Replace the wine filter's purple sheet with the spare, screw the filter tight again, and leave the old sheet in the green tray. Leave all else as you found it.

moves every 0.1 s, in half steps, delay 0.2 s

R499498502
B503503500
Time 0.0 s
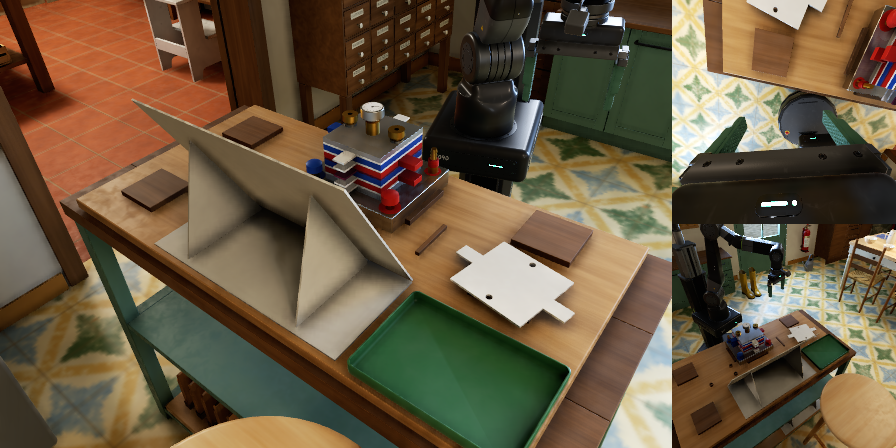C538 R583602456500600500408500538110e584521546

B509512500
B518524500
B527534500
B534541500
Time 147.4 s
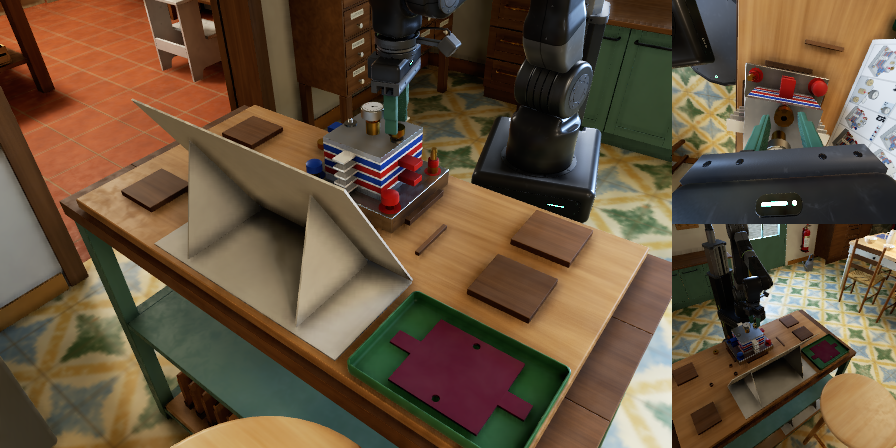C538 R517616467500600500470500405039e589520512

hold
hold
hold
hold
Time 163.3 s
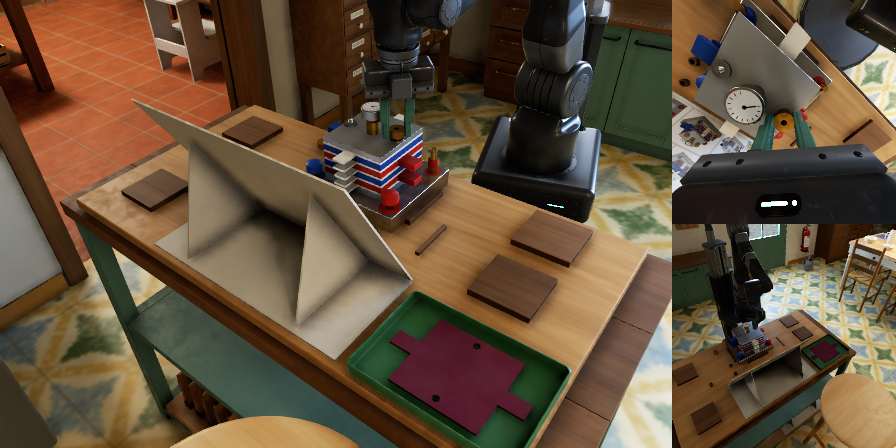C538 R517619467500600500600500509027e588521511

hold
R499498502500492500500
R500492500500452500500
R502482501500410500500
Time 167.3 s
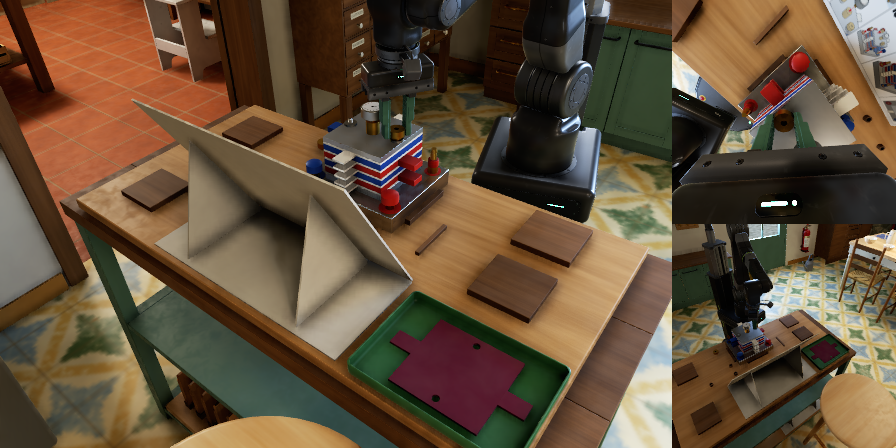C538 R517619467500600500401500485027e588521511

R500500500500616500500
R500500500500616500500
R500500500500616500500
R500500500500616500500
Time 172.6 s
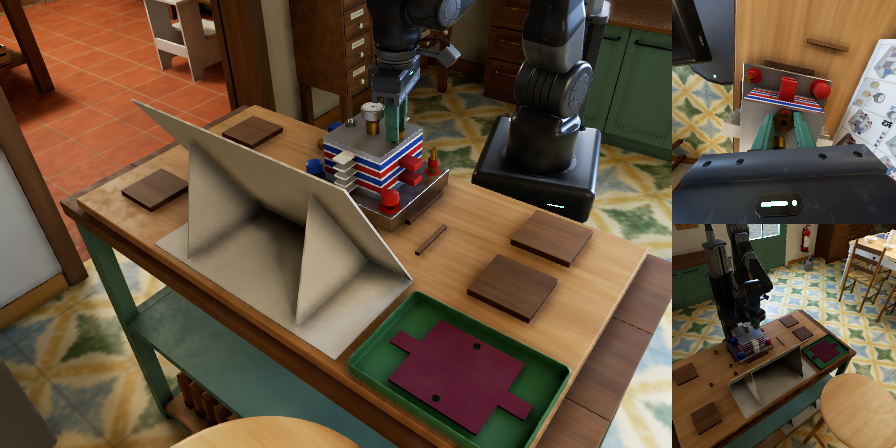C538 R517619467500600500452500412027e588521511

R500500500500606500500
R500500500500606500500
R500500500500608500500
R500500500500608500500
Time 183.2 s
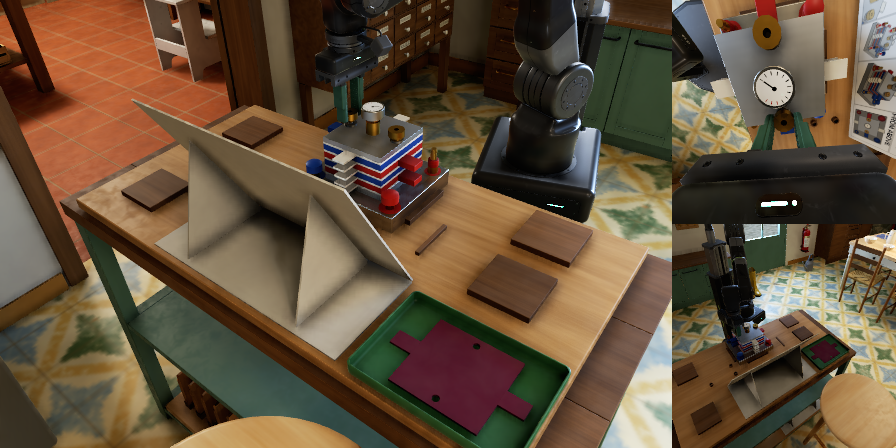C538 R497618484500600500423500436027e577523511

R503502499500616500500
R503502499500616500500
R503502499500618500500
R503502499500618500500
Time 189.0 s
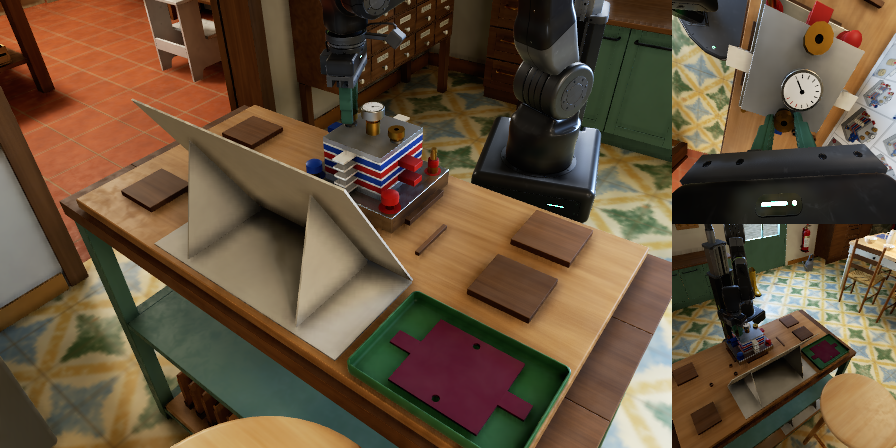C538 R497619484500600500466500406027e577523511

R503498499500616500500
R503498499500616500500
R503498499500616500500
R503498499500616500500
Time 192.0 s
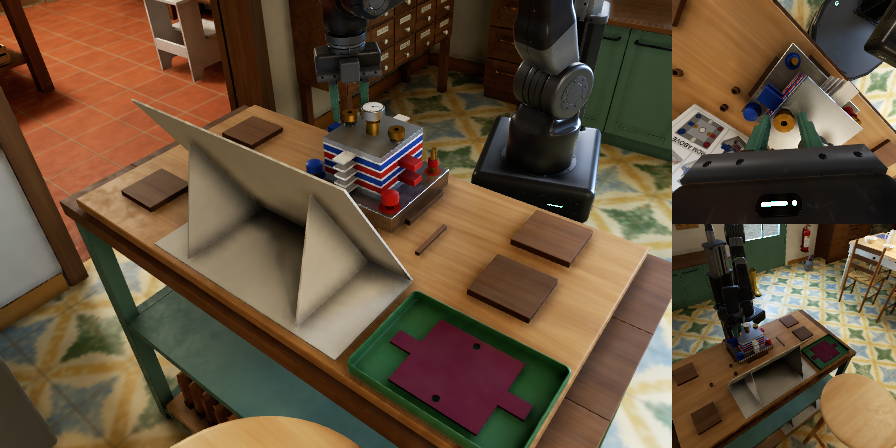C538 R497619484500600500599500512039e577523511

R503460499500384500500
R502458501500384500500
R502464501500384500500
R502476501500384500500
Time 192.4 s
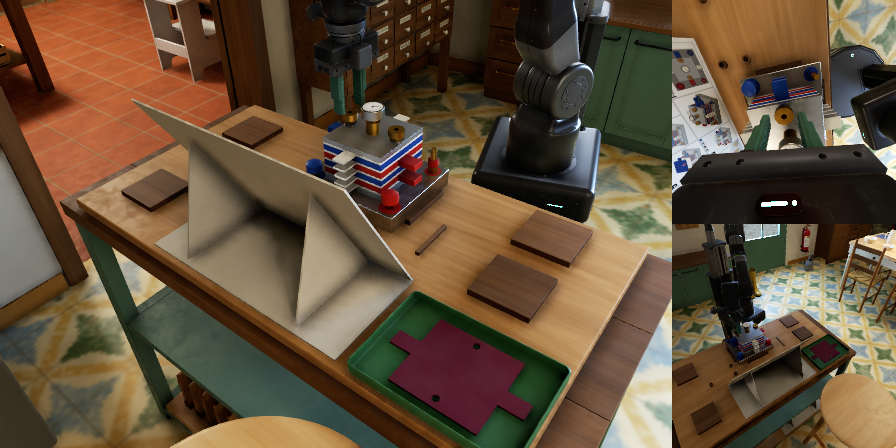C538 R497613484500600500565500576039e579522512

R502488501500384500500
R502496501500386500500
R503498499500386500500
R503498499500384500500
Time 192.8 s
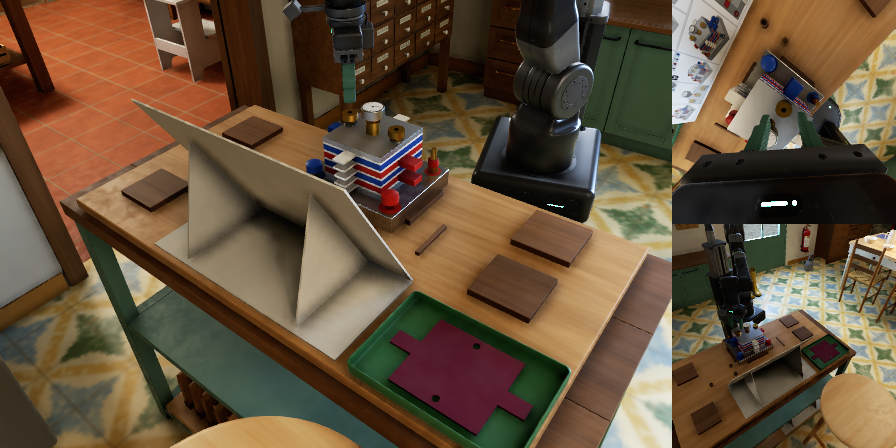C538 R497607484500600500485500599039e581522513

R500498500500384500500
R500500500500384500500
R502500501500384500500
R502502501500384500500
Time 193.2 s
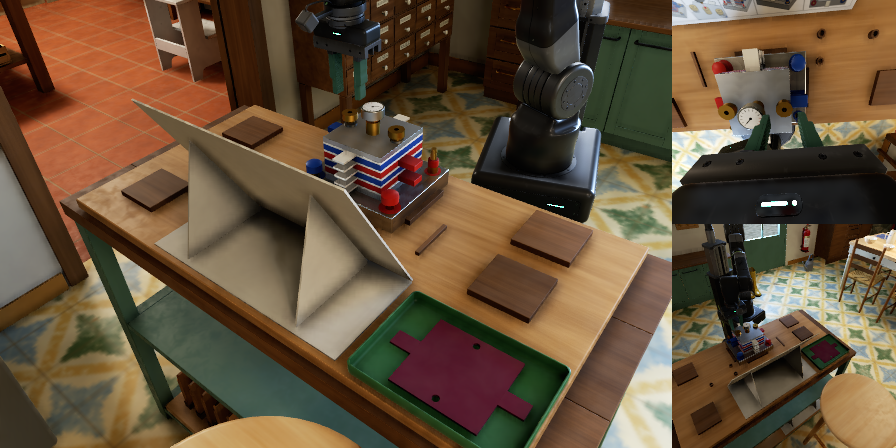C538 R497607484500600500415500553039e580522513

R502504501500384500500
R503516499500384500500
R503530499499384502500
R502538501499384502500
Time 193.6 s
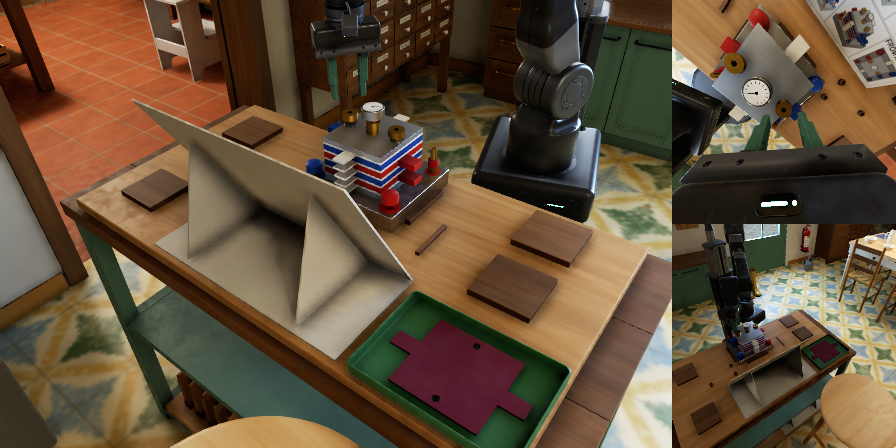C538 R497608484501600500404501471039e580522513

R502540501500384500500
R502532501500384500500
R502524501500392500461
R504512502500432500500
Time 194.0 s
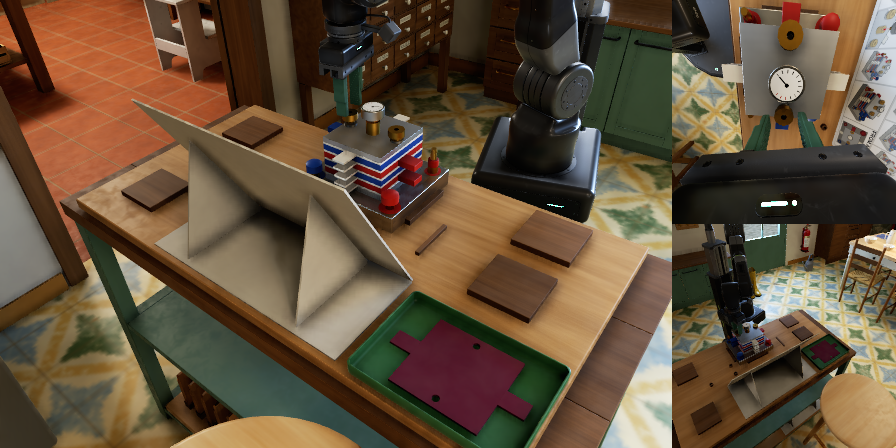C538 R497615484500600500460500409039e578522511

hold
hold
hold
hold
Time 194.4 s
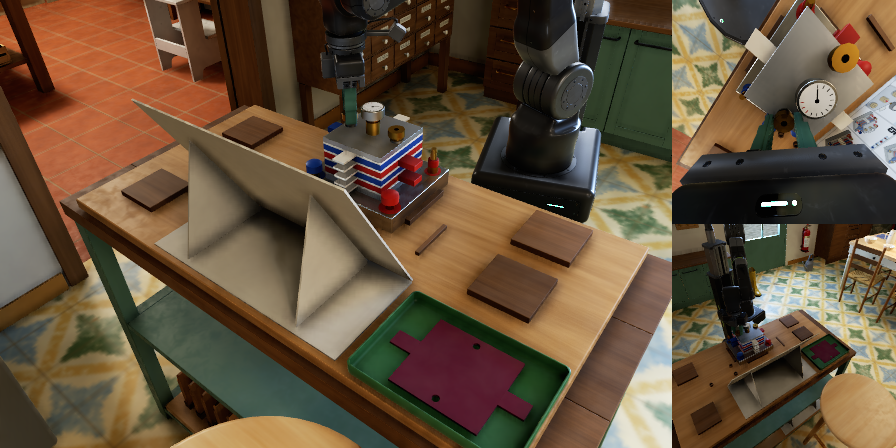C538 R497619484500600500510500401027e577523511

R502498501499508502500
R502498501499548502500
R502498501500590500500
R502498501500610500500
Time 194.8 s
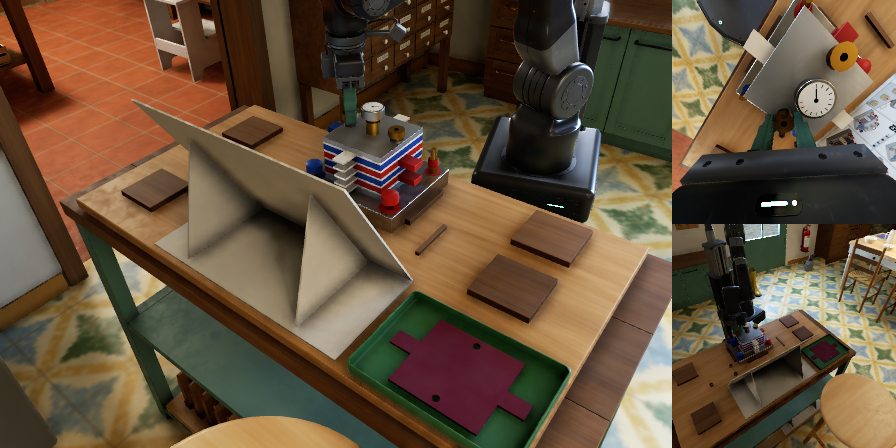C538 R497619484500600500504500400027e577523511

R502498501500616500500
R502498501500616500500
R502498501500616500500
R502498501500616500500
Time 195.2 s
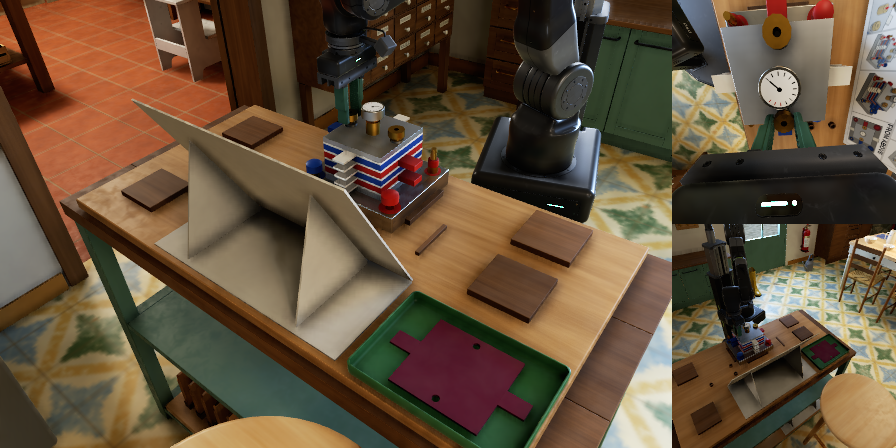C538 R497619484500600500430500429027e577523511

R502498501500616500500
R502498501502616501500
R502498501502616501500
R502498501500616500500
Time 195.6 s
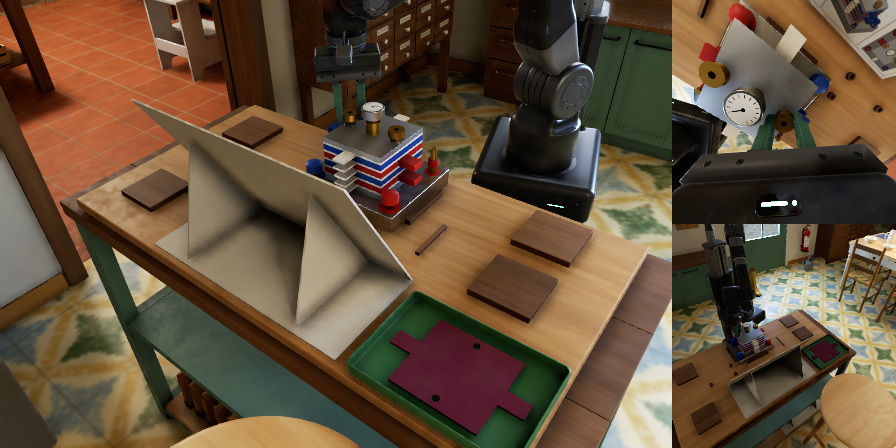C538 R497619484500600500400500506027e577523511

R502498501500616500500
R502498501500616500500
R502498501500616500500
R502498501500616500500
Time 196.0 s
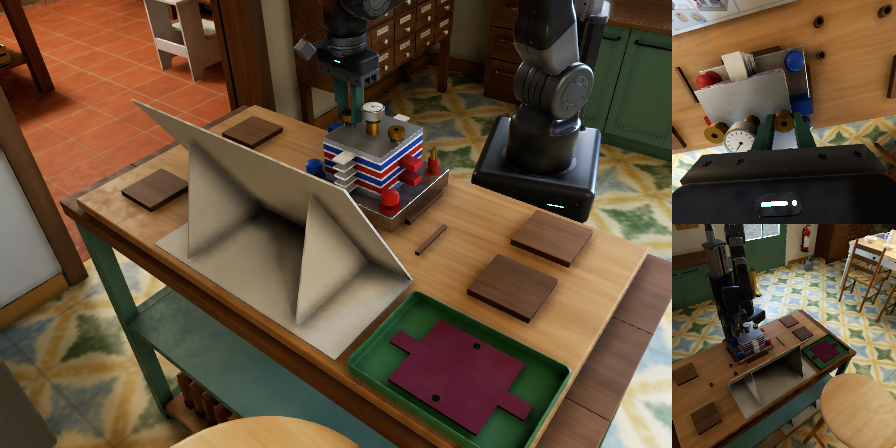C538 R497619484500600500439500579027e577523511

R502498501500616500500
R502498501500616500500
R502498501500616500500
R502498501500616500500
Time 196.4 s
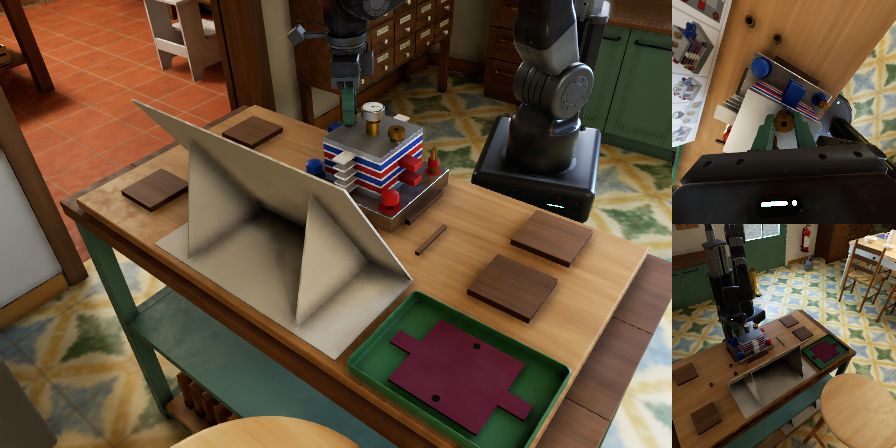C538 R497619484500600500520500598027e577523511

R502498501500616500500
R502498501500616500500
R502498501500608500500
R502498501500568500500
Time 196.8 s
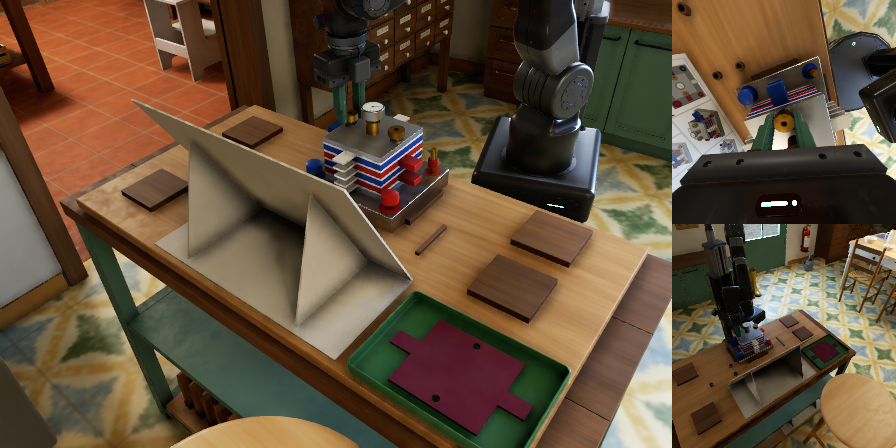C538 R497619484500600500587500549027e577523511

hold
R502498501500504500500
hold
hold
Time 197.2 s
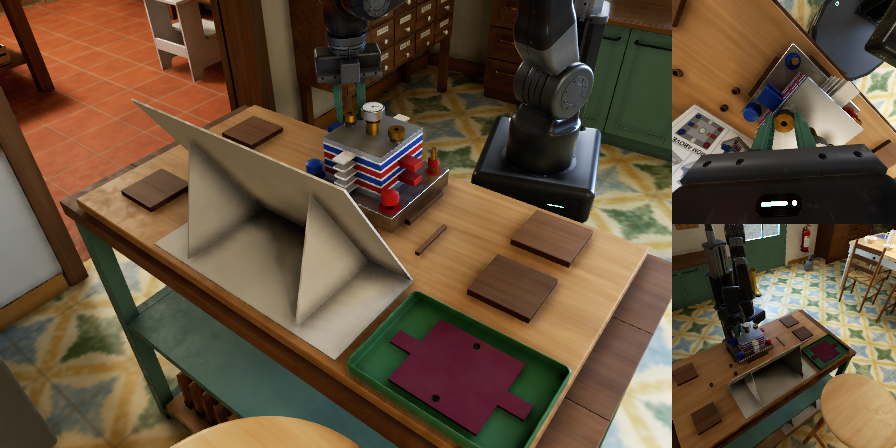C538 R497619484500600500600500510027e577523511

R502498501500500500512
hold
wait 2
R503498499500492500500
R503490499500452500500
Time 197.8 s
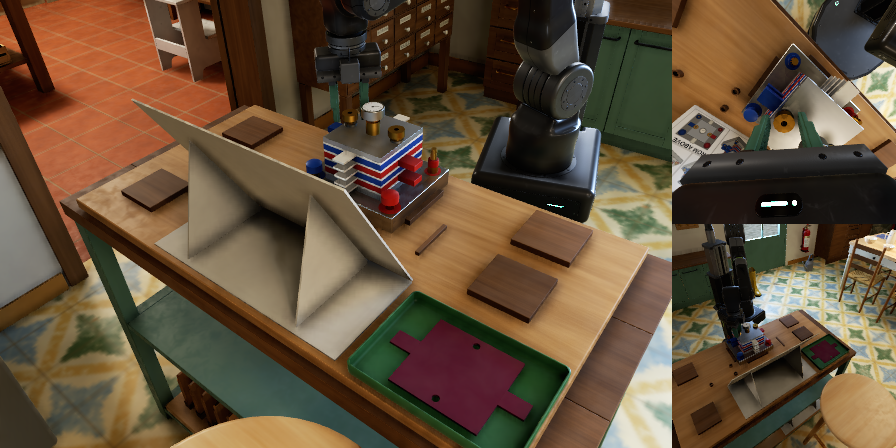C538 R497619484500600500600500510039e577523511

R502480501500410500500
R502468501500388500500
R502460501500384500500
R503458499500384500500
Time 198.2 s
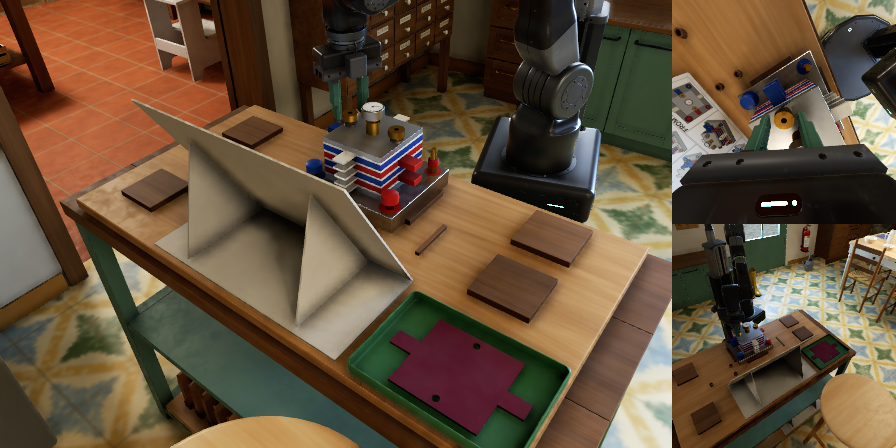C538 R497616484500600500586500552039e578522511

R502462501500384500500
R500476500500384500500
R502488501500386500500
R503496499500386500500
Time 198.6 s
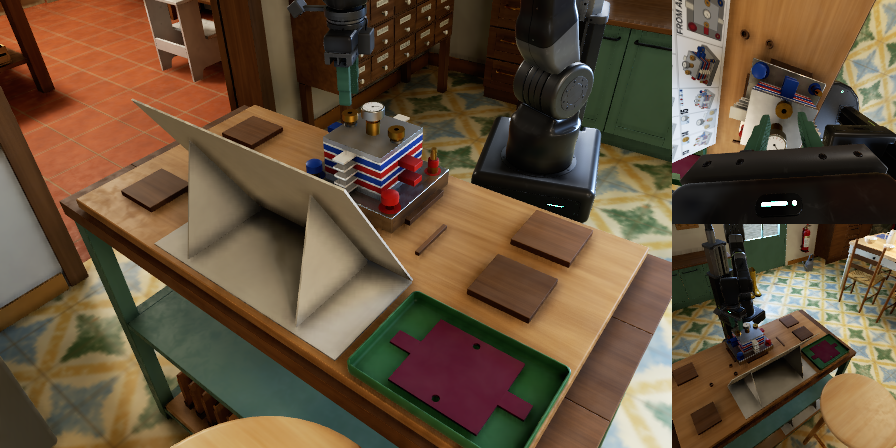C538 R497608484500600500517500599039e580522513

R503498499500384500500
R502500501500384500500
R502500501502384501500
R502498501502384501500
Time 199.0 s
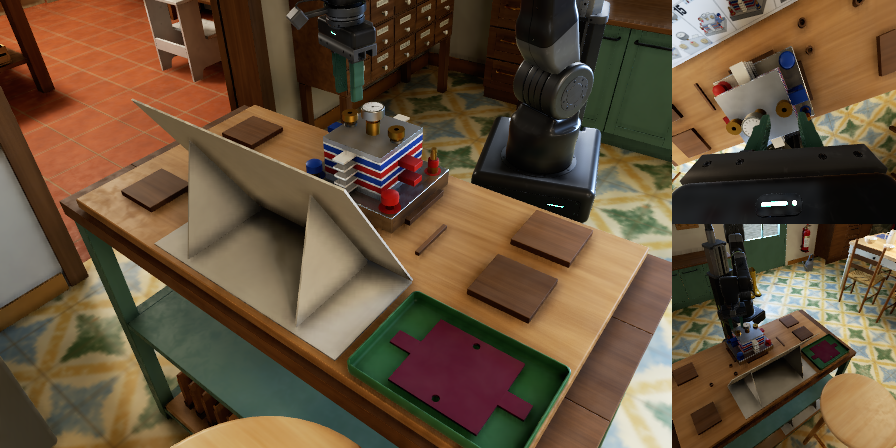C538 R497607484500600500437500577039e581522513

R503498499500384500500
R502502501500384500500
R502506501500384500500
R502516501500384500500
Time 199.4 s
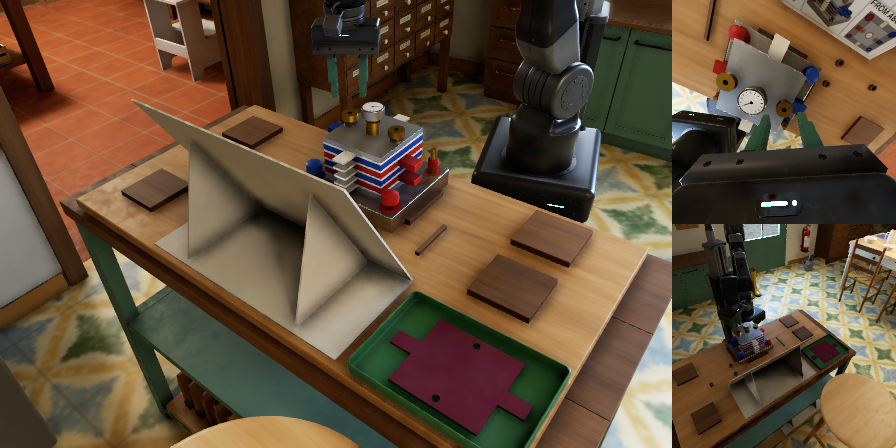C538 R497607484500600500400500503039e580522513

R502528501500384500500
R502538501500384500500
R503540499500384500500
R503534499499384502500
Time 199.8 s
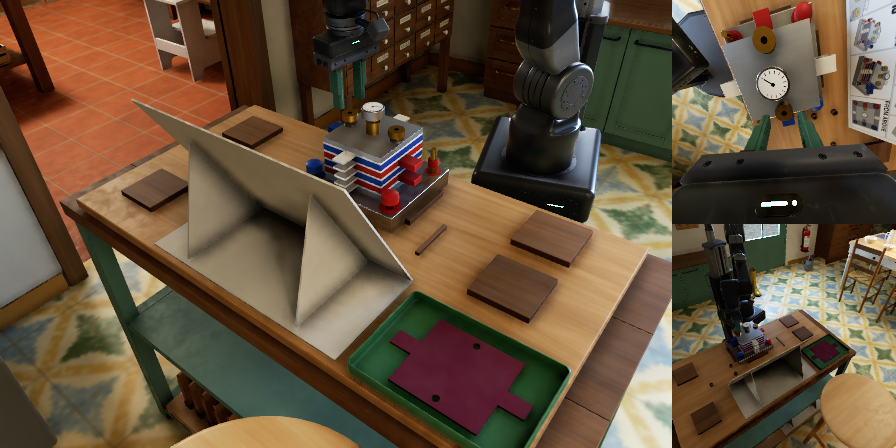C538 R497612484500600500433500426039e579522512

R502524501499392502461
R502512501500432500500
hold
hold
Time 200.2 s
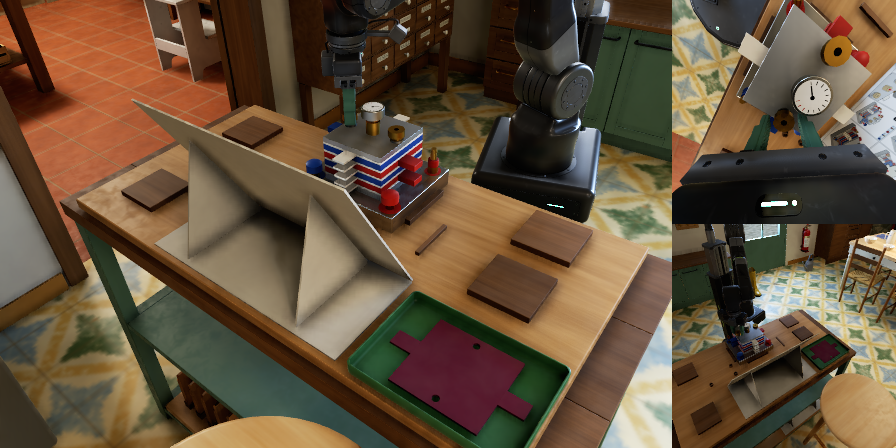C538 R497619484500600500506500400039e577523511

hold
hold
R502498501500508500500
R502498501500548500500
R502498501500590500500
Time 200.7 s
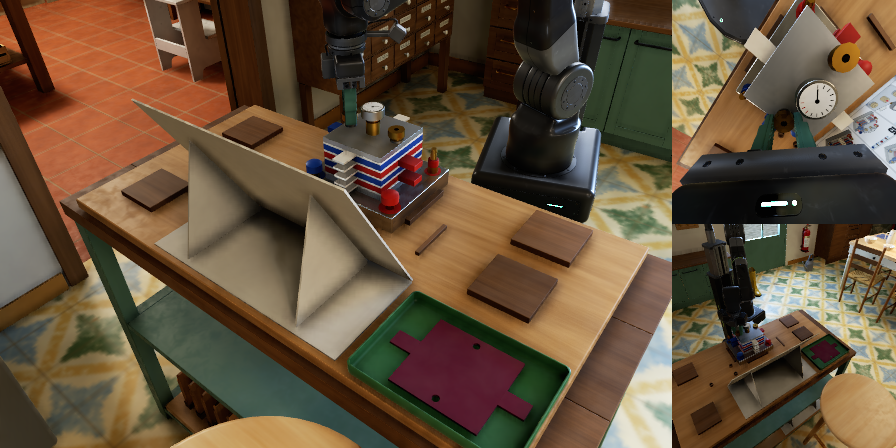C538 R497619484500600500510500400027e577523511

R502498501500610500500
R502498501500614500500
R502498501500616500500
R502498501500616500500
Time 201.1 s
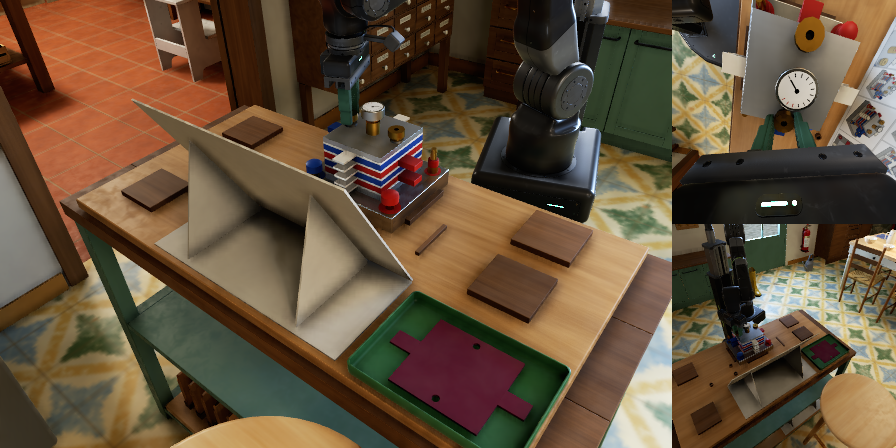C538 R497619484500600500456500410027e577523511

R502498501500616500500
R502498501500616500500
R502498501500616500500
R502498501500616500500
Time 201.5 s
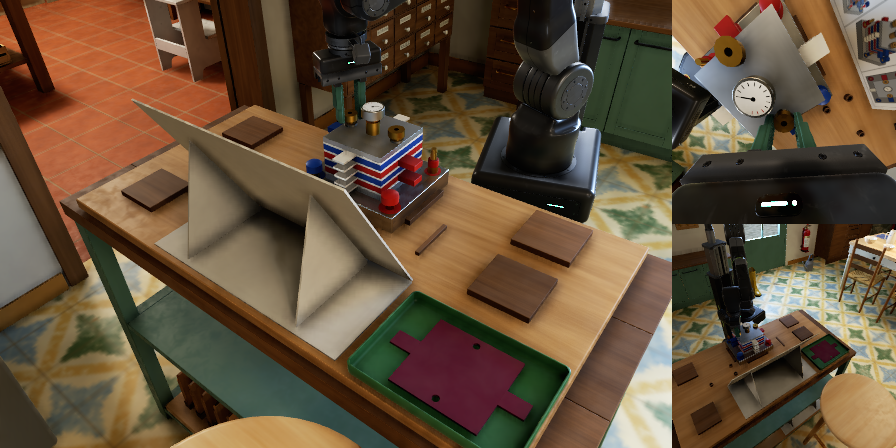C538 R497619484500600500403500474027e577523511

R502498501500616500500
R502498501500616500500
R502498501500616500500
R502498501500616500500
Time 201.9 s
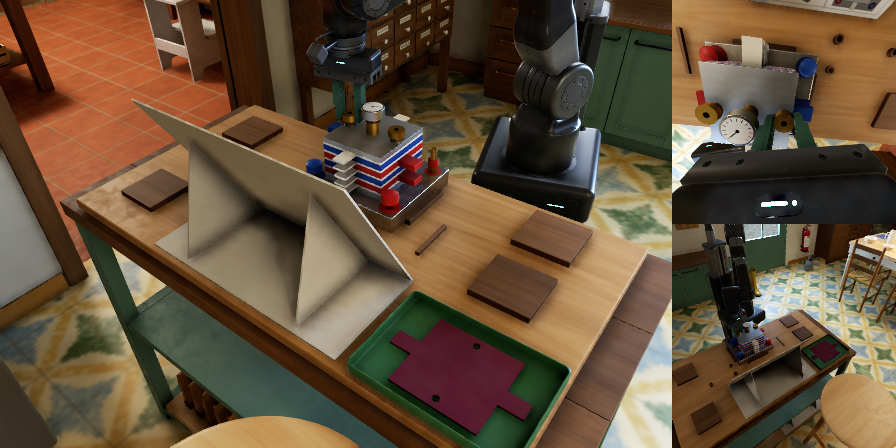C538 R497619484500600500417500556027e577523511

R502498501500616500500
R502498501500616500500
R502498501500616500500
R502498501500616500500
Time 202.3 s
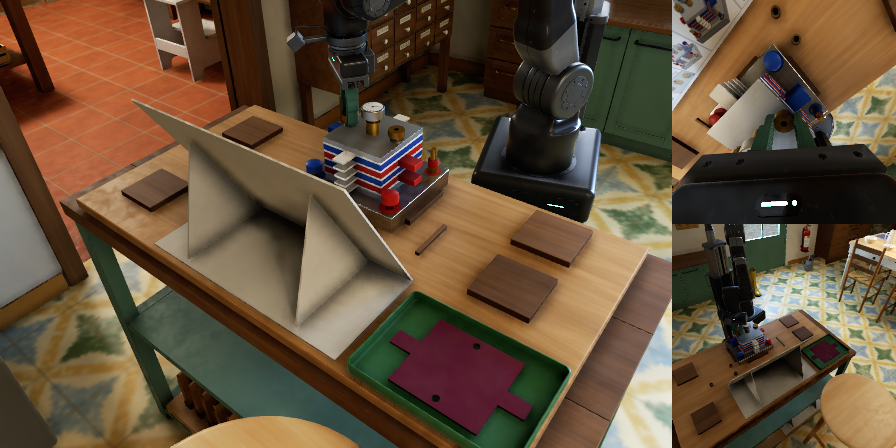C538 R497619484500600500488500599027e577523511

R502498501500616500500
R502498501500616500500
R502498501500616500500
R502498501500608500500
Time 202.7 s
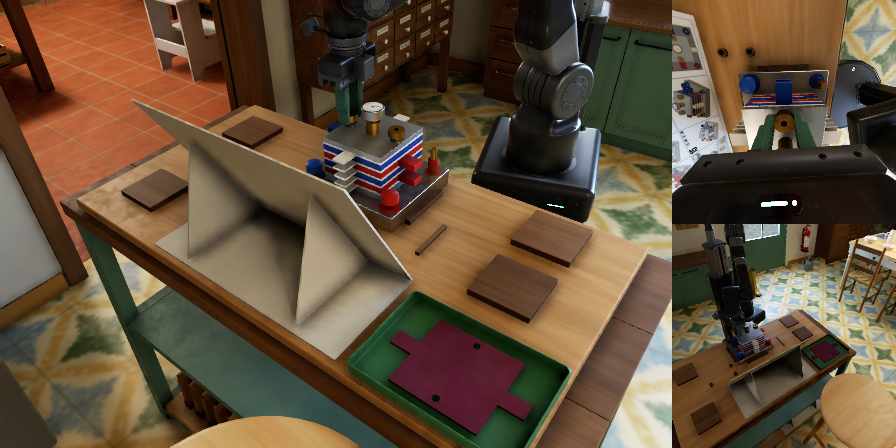C538 R497619484500600500567500574027e577523511

R502498501500568500500
R502498501500526500500
hold
hold
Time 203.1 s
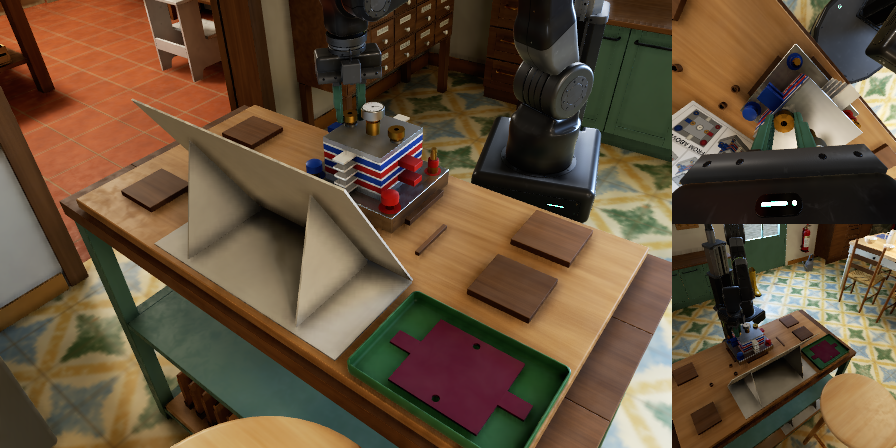C538 R497619484500600500599500512027e577523511

R502498501500500500512
hold
hold
hold
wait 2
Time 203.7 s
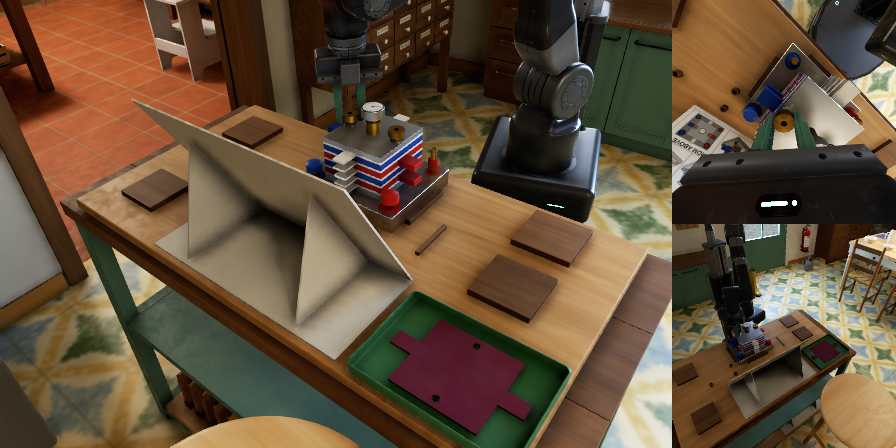C538 R497619484500600500600500510033e577523511

R503496499500492500500
R503490499500452500500
R502480501500410500500
R502468501500388500500
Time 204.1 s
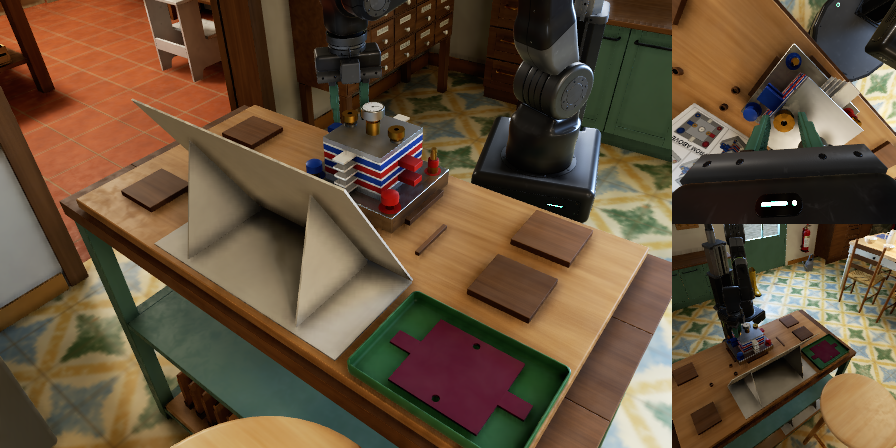C538 R497619484500600500599500516039e577523511

R502460501500384500500
R502458501500384500500
R502464501500384500500
R503476499500384500500
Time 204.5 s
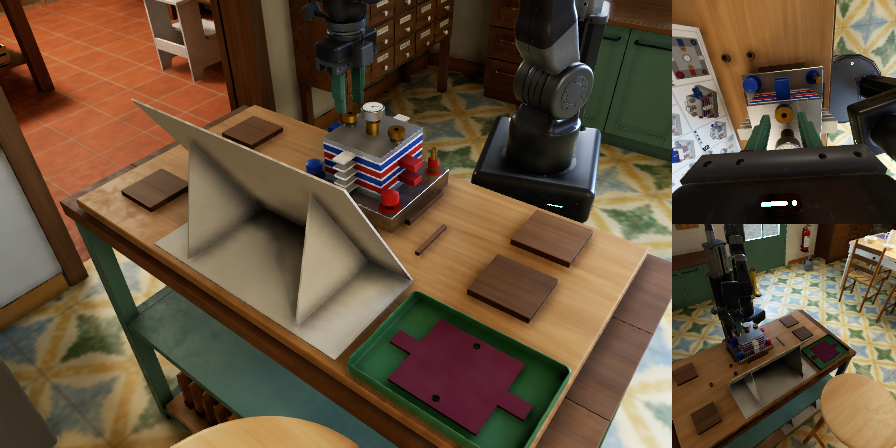C538 R497612484500600500556500583039e579522512

R503488499501384498500
R502496501500384500500
R502498501500384500500
R502498501500384500500
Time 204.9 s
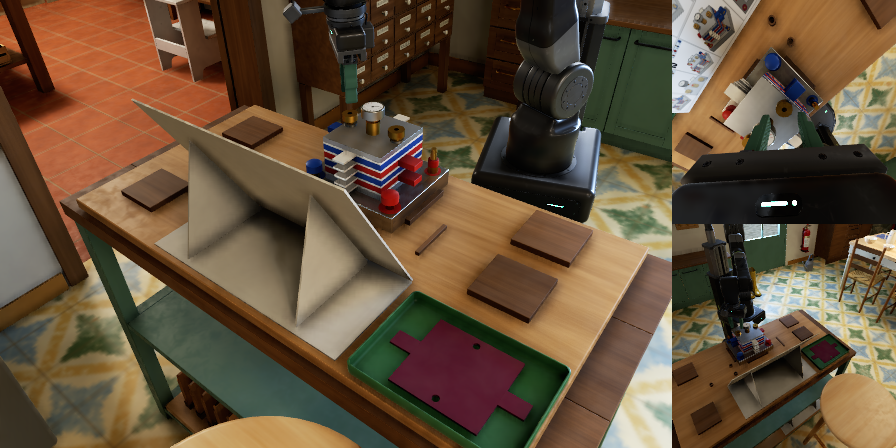C538 R497608484500600500474500597039e580522513

R500500500500384500500
R502500501500386500500
R503500499499386502500
R503500499499384502500
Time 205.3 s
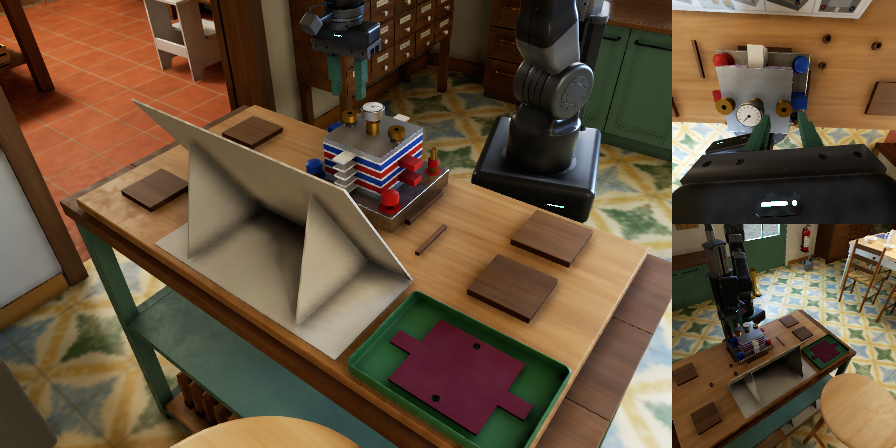C538 R497608484501600500410501544039e580522513

R502504501502384501500
R502516501502384501500
R502530501500384500500
R502538501500384500500
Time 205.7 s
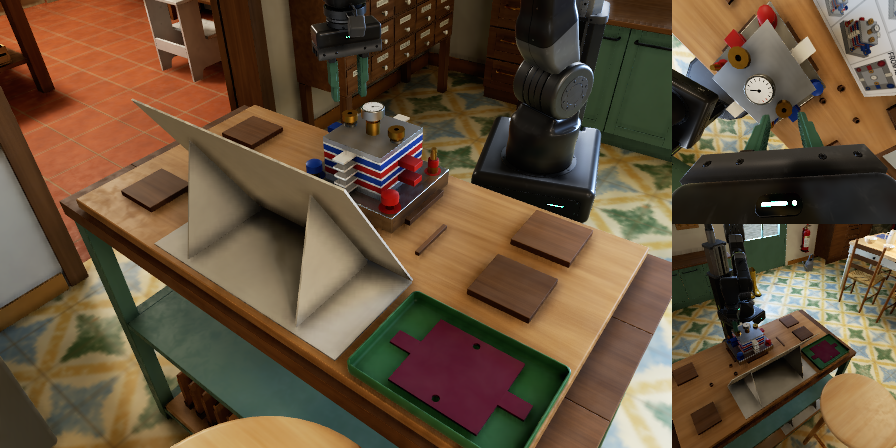C538 R497609484500600500408500461039e580522513

R502540501500384500500
R503534499500384500500
R502524501498392499461
R502512501500432500500
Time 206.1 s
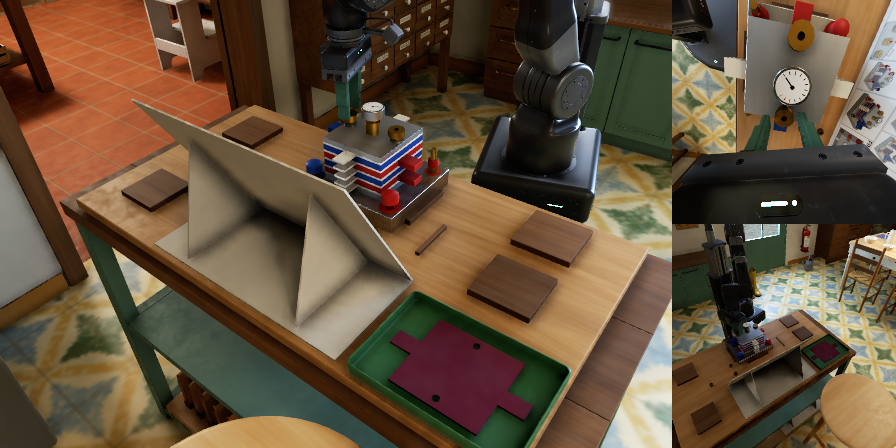C538 R497617484500600500469501405039e578522511

R502502501499476502500
hold
R502498501500508500500
R502498501500548500500
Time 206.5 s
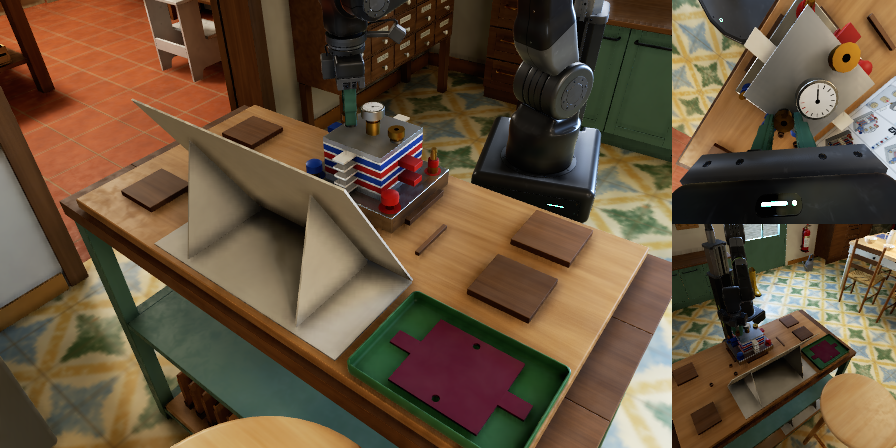C538 R497619484500600500510500400027e577523511

R502498501500590500500
R502498501500612500500
R503498499500616500500
R503498499500616500500
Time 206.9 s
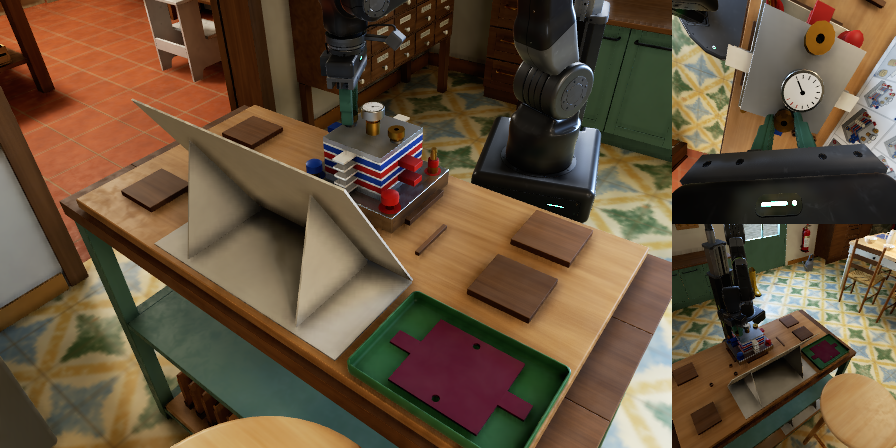C538 R497619484500600500466500406027e577523511

R503498499500616500500
R503498499500616500500
R503498499500616500500
R503498499500616500500
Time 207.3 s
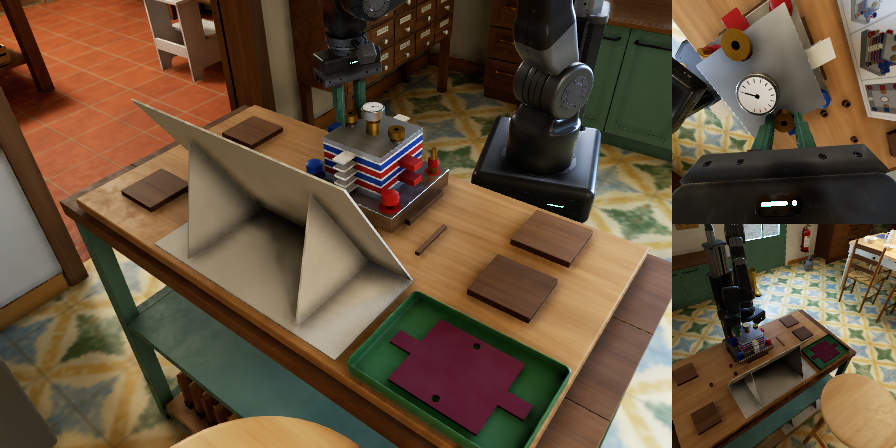C538 R497619484500600500407500464027e577523511

R502498501500616500500
R502498501500616500500
R502498501500616500500
R503498499500616500500
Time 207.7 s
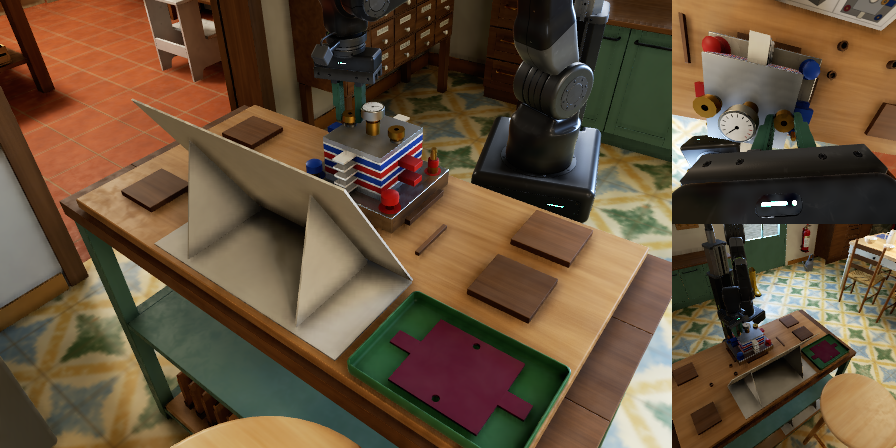C538 R497619484500600500412500547027e577523511

R500498500500616500500
R500498500500616500500
R500498500500616500500
R500498500500616500500
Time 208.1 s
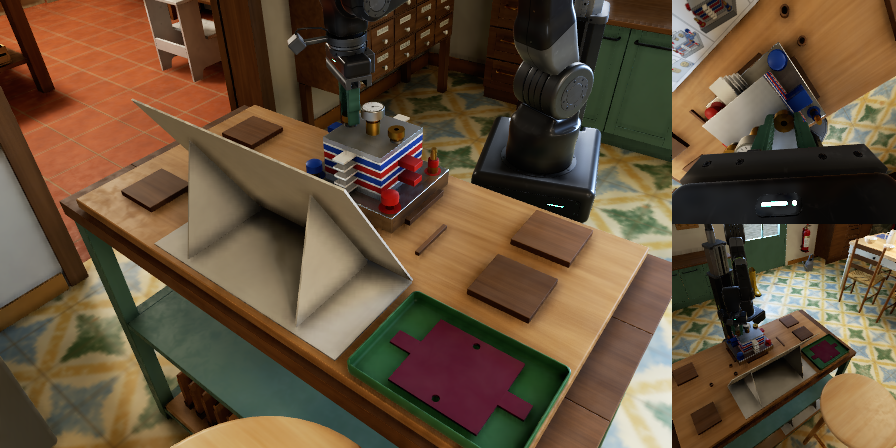C538 R497619484500600500478500598027e577523511

R502498501500616500500
R502498501500616500500
R502498501500616500500
R502498501500616500500
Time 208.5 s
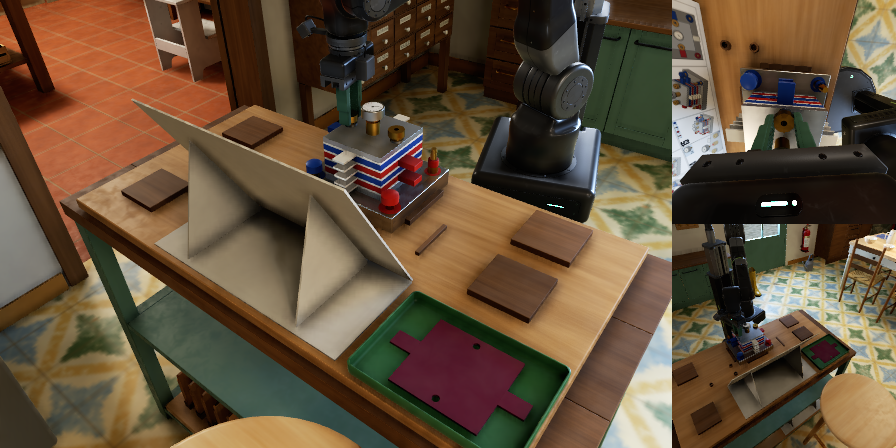C538 R497619484500600500559500581027e577523511

R502498501500608500500
R502498501500568500500
hold
R502498501500504500500
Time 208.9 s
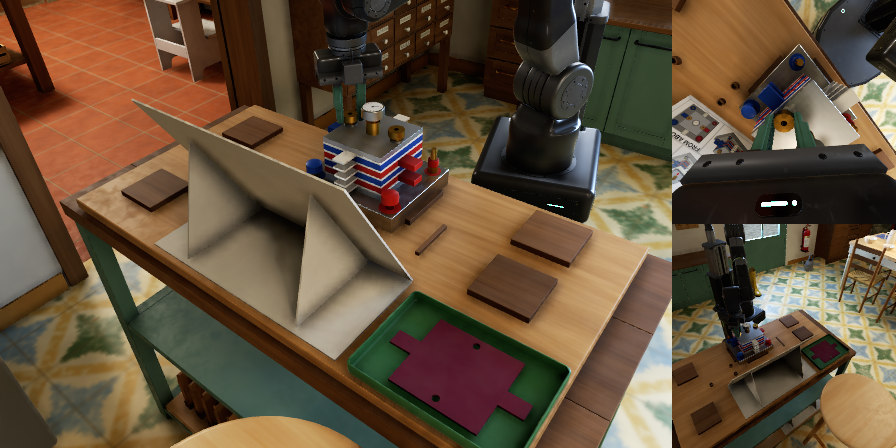C538 R497620484500600500599500514027e577523511

hold
hold
R502498501500500500512
hold
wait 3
